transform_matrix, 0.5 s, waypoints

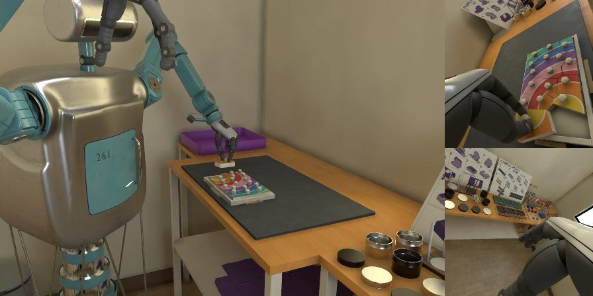R 467 -322 474, 0 0 -100, 100 0 0, 96, tips 15 -12 123, 21 106 124, 4 106 125. L 270 455 94, 0 1 -100, -99 10 0, 3, tips 15 -33 124, 16 -57 125, 7 -45 63. Base. Camera 810 -779 496, -40 88 -26, 91 41 0
right matrix: -0.001 1.000 0.000 0.467 1.000 0.001 0.000 -0.322 0.000 0.000 -1.000 0.474; gripper: 0.096; thumb: 0.015 -0.012 0.123; index: 0.021 0.106 0.124; middle: 0.004 0.106 0.125
left matrix: -0.105 -0.994 -0.002 0.270 -0.994 0.105 0.006 0.455 -0.006 0.003 -1.000 0.094; gripper: 0.003; thumb: 0.015 -0.033 0.124; index: 0.016 -0.057 0.125; middle: 0.007 -0.045 0.063
base: 0.000 0.000 0.000

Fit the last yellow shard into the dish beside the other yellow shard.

left matrix: -0.429 -0.903 0.002 0.252 -0.903 0.429 -0.003 0.418 0.002 -0.003 -1.000 0.073; gripper: 0.000; thumb: 0.016 -0.040 0.122; index: 0.017 -0.049 0.122
